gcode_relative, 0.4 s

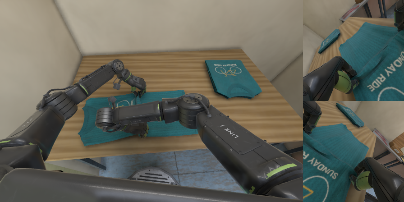R 332 93 38, 0 0 -100, 31 -95 0, 0, tips 20 48 120, 15 65 126, 3 57 125, -12 53 122, -27 55 109. L 550 123 36, -1 0 -100, -8 100 0, 2, tips 16 -30 124, 21 -47 125, 5 -47 126, -13 -47 121, -28 -49 110. Base. Head 6 54. Camera 97 10 627, 58 6 -82, 10 -100 0

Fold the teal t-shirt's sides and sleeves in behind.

T1 G91 G1 X-0.6 Y1.9 Z37.8 A0.1 B0.0 C1.8 S0.0
T2 G91 G1 X-0.1 Y-2.4 Z37.0 A0.0 B0.0 C1.5 S0.3
